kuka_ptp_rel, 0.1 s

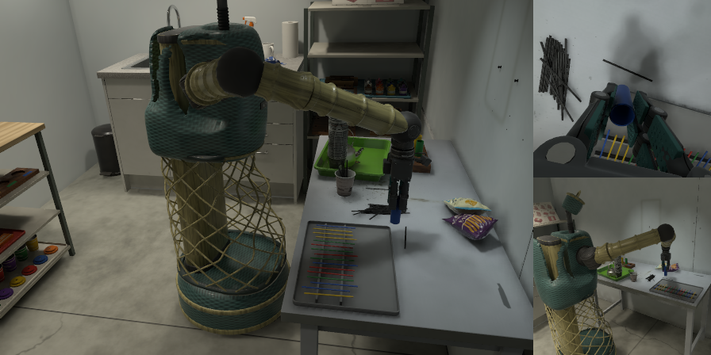R joints 119 47 46 100 -74 -65 29, 767 -325 124, 1 0 -100, 22 -98 1, 26. Torso joints 591. Base. Camera 874 -1502 778, -37 82 -45, 92 39 -4

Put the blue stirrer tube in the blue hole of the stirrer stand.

PTP_REL {A1 -0.06, A2 -2.20, A3 0.36, A4 0.13, A5 0.71, A6 0.43, A7 1.88}
GRIP(25.2)
SET_torso({t1 -2.1})
